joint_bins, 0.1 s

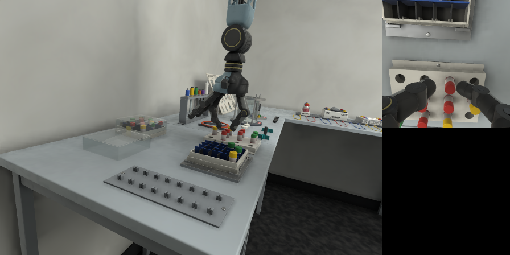R joints 13 62 1 118 -8 1 -4, 553 -106 85, -1 1 -100, 100 0 -1, 29, tips 0 -27 176, 30 125 157, 0 25 178, -30 125 157. Torso joints 788. Camera 352 608 235, 41 -88 -23, -89 -44 9

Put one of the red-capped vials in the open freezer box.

130 131 128 125 127 128 127 48 128 128 128 128 128 128 128 128 128 128 128 128 128
